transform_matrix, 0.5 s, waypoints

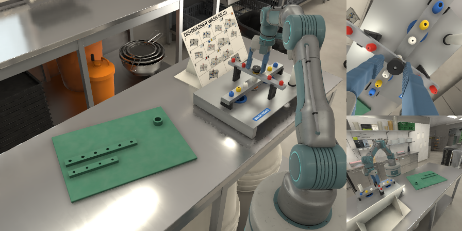R 663 -288 176, -1 1 -100, -76 -65 0, 48. Base. Camera -402 640 1041, 69 -32 -64, -42 -91 1
matrix: 0.649 -0.761 -0.011 0.663 -0.761 -0.649 0.005 -0.288 -0.011 0.005 -1.000 0.176; gripper: 0.048
base: 0.000 0.000 0.000

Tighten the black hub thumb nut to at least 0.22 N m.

matrix: 0.710 -0.704 -0.006 0.666 -0.704 -0.710 0.004 -0.287 -0.007 0.002 -1.000 0.176; gripper: 0.000
